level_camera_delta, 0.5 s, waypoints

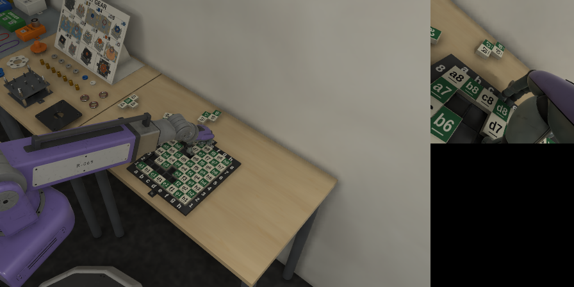R -38 1083 958, -1 100 2, 65 -1 76, 58, tips 15 10 123, 24 83 123, 6 82 123, -8 29 64, -17 31 57. Base. Camera 1907, 2 74 67, 100 -2 0

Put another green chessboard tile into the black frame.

R499492500500500500513t500495500i500506500m500509500r500501506l500500508
